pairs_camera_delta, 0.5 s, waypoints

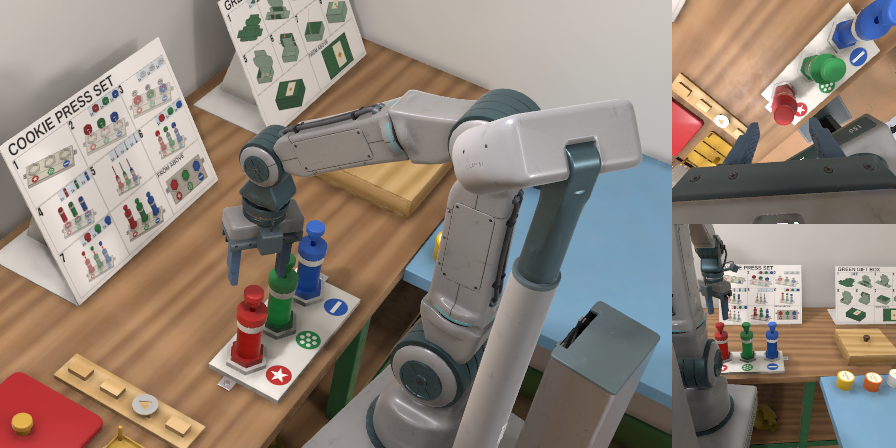R -119 72 1670, -14 74 66, 93 -14 35, 63. Base. Camera 1367, 13 -75 -65

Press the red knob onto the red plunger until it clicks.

position x=+6 y=-36 z=-30 rotation rx=-0.5 ry=+0.0 rz=+0.3 grip=+7 | base forward=+0 left=+0 turn_left=+0.0
